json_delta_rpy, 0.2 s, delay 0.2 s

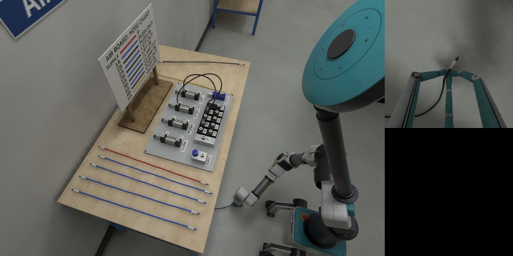R 486 -103 51, 0 0 -100, -24 97 0, 2, tips 0 -11 201, 3 4 200, -5 3 201. Base. Camera 659 445 1841, 17 -53 -83, -95 -30 -1

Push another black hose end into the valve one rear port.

{"arm": {"position": {"x": 0.7, "y": 0.3, "z": 33.6}, "grip": 0.10}}
